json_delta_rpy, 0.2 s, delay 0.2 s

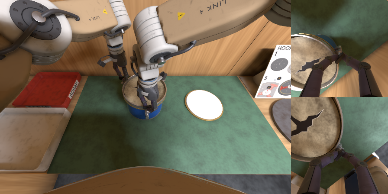R 344 -7 176, 0 0 -100, -76 -65 0, 6, tips 0 -12 147, 0 11 147. L 514 117 175, 0 0 -100, 71 70 0, 7, tips 0 13 146, 0 -11 148. Base. Head 0 53. Camera 95 0 580, 59 0 -80, 0 -100 0

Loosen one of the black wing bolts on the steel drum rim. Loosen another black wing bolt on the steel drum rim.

{"right": {"position": {"x": -1.6, "y": 1.2, "z": 0.6}, "rotation": {"roll": -0.2, "pitch": 0.1, "yaw": 20.6}, "grip": 0.00}, "left": {"position": {"x": -1.1, "y": 0.6, "z": 1.0}, "rotation": {"roll": -0.4, "pitch": 0.1, "yaw": 23.0}, "grip": 0.00, "thumb": {"thumb_x": 0.0, "thumb_y": 0.9, "thumb_z": 1.1}}}
